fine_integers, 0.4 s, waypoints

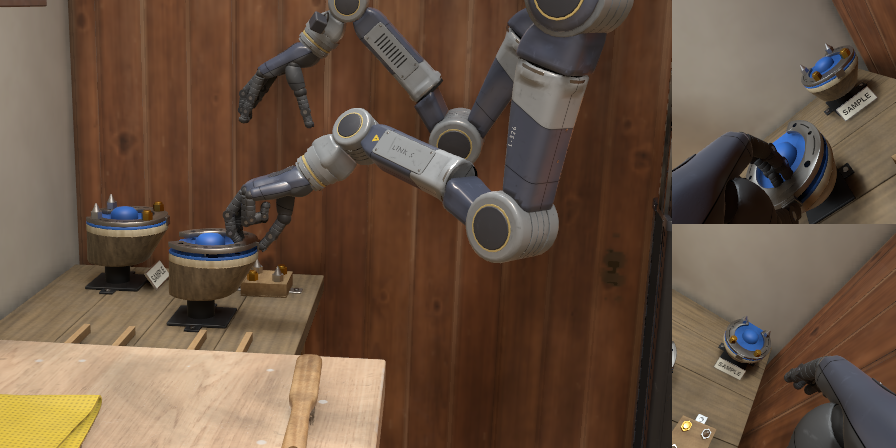R 563 -217 297, 4 4 -100, 100 -2 4, 96, tips 15 -12 123, 21 106 124, 4 106 125, -13 107 122, -28 104 102. L 539 5 133, 26 4 -97, -96 -9 -26, 23, tips 16 -33 124, 23 -71 125, 7 -71 125, -10 -43 56, -22 -42 51. Base. Camera 142 1397 501, 18 -96 -23, -98 -19 2
56281,-21671,29663,-22437,-21944,-832,9600,1492,-1201,12307,2112,10563,12425,393,10632,12533,-1256,10667,12163,-2816,10435,10223,53907,464,13256,-21677,19706,-2489,2259,1555,-3308,12351,2325,-7063,12517,677,-7072,12505,-994,-4329,5575,-2172,-4154,5084,0,0,0

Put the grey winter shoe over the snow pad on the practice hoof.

56246,-21655,29682,-22446,-21952,-840,9600,1492,-1200,12307,2113,10562,12425,393,10631,12533,-1256,10666,12164,-2816,10434,10224,53824,501,13191,-21645,19660,-2547,811,1895,-6508,10852,2145,-5163,11921,567,-5276,11793,-1006,-4357,5553,-2105,-4072,5145,0,0,0
